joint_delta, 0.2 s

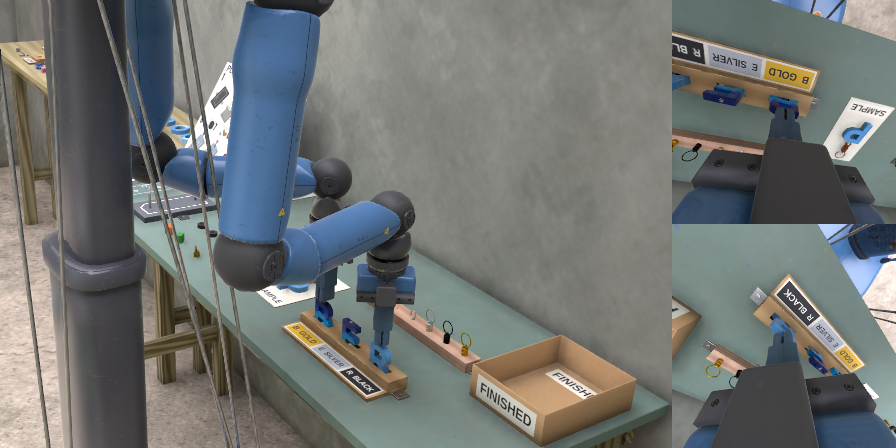R joints -16 -17 109 0 -91 141, 319 -147 85, 0 1 -100, -82 58 0, 2. L joints -37 -8 101 0 -93 -141, 323 33 85, 0 0 -100, -4 100 0, 2. Torso joints 830. Base. Camera -550 -1222 860, 53 75 -38, 83 -56 5

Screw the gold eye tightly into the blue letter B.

R497502498496497748520 L499500499500501252520 B500500500
